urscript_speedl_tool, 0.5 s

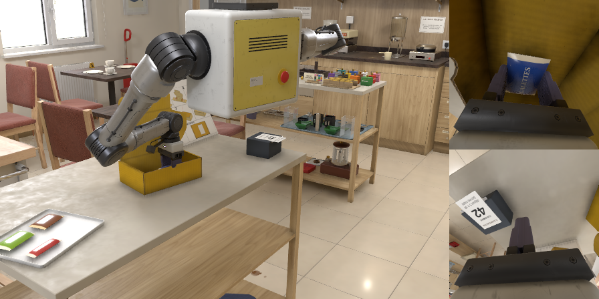R 107 465 1809, -1 100 -1, -75 -1 -66, 0. L -197 619 1644, 0 100 0, -66 0 75, 52. Base. Camera 665, 0 32 95, 100 0 0

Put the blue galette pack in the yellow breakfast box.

speedl(in_tool([0.000, 0.000, 0.000, 0.00, 0.00, 0.00]), a=5) # right
rq_move(255) # right
speedl(in_tool([0.000, -0.001, 0.044, 0.00, 0.00, 0.00]), a=5) # left
rq_move(121) # left
set_base([0.000, 0.000, 0.000])
